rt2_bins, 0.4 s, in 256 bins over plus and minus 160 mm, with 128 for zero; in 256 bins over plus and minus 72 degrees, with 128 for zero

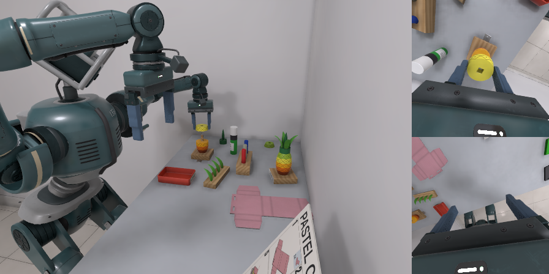R 402 -107 358, 0 0 -100, 0 -100 0, 110. L 239 479 153, 2 1 -100, -95 -32 -2, 56. Base. Camera 730 -563 535, -39 85 -35, 92 40 -3

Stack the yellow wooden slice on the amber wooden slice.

0 128 128 128 128 128 128 0 126 132 124 128 128 129 136 128 128 128
